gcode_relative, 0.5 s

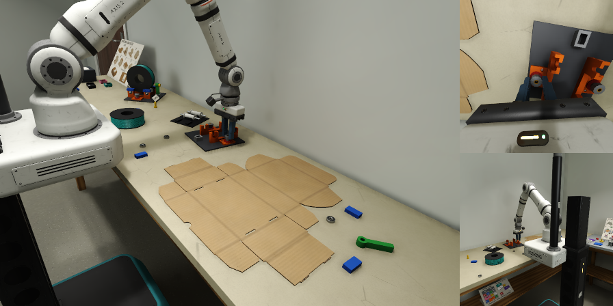R 569 -61 862, 0 0 -100, -13 99 0, 24. Base. Camera -55 -822 1294, 57 68 -46, 78 -62 5

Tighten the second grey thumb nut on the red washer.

G91 G1 X-0.4 Y-0.4 Z-0.6 A0.1 B0.0 C15.4 S38.6
